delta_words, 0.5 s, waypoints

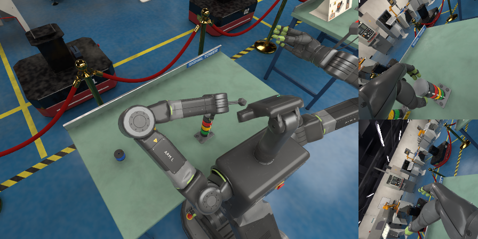R 360 408 646, -93 -7 36, 33 27 91, 96, tips 15 -12 123, 21 106 124, 4 106 125, -13 107 122, -28 104 102. L 150 750 550, 0 100 0, 11 0 -99, 57, tips 15 -11 124, 24 -82 125, 7 -83 125, -10 -40 66, -21 -39 59. Base. Camera 970, 1 83 56, 100 -1 0

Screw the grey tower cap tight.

R right 1 tipaway 0t500500500 L left 1 ccw 63 open 1t500500500i500500500m500499500r500500499l500499500
